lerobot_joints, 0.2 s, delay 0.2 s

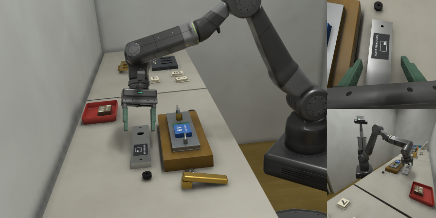R joints -43 40 63 38 74 70, 439 465 920, -33 49 -80, 64 75 20, 75. Torso joints 329. Base. Camera -263 1185 1394, 59 -71 -39, -79 -61 -9
{"j1.pos": -43.2, "j2.pos": 40.4, "j3.pos": 62.6, "j4.pos": 37.6, "j5.pos": 73.9, "j6.pos": 70.4, "grip.pos": 68, "t1.pos": 328.9, "forward.pos": 0.0, "left.pos": 0.0, "turn_left.pos": 0.0}

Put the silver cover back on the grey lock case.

{"j1.pos": -41.2, "j2.pos": 44.7, "j3.pos": 59.6, "j4.pos": 42.6, "j5.pos": 79.2, "j6.pos": 80.1, "grip.pos": 68, "t1.pos": 328.9, "forward.pos": 0.0, "left.pos": 0.0, "turn_left.pos": 0.0}
